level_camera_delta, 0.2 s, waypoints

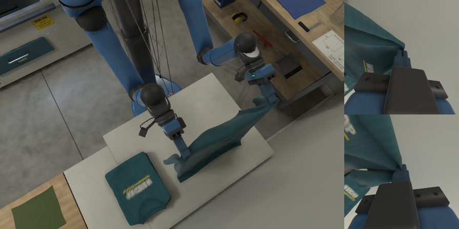R 44 644 67, 48 39 -79, 20 -92 -33, 3. L 363 643 262, 48 39 -79, 20 -92 -33, 2. Base. Camera 1243, 0 95 30, 100 0 0

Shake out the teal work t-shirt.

R518470473495500497497 L517471473494500496498 B500500500
